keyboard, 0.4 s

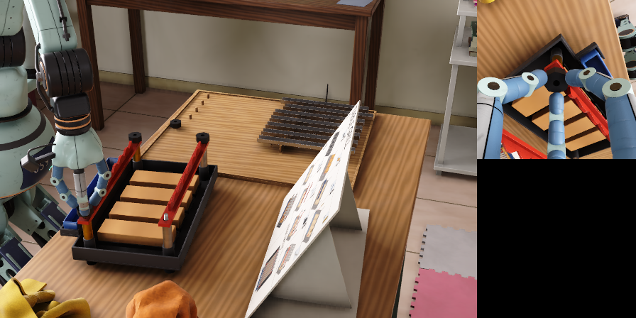R -285 670 1051, 0 100 0, -22 0 98, 23, tips 0 -20 146, 17 10 147, -17 9 147. Base. Camera 1585, 0 48 87, 100 1 0

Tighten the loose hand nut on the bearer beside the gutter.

> e35 x18 thumb 0 5 -2 index -7 -5 -4 middle 7 -4 -3
